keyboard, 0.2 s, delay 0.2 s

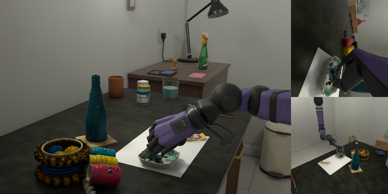R 42 368 774, -36 76 54, -82 1 -57, 15, tips 15 24 122, 15 71 123, 7 36 87, -8 31 78, -18 32 71. Base. Camera 399, 1 27 96, 100 -3 0

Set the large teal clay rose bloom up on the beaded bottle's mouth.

> f2 x1
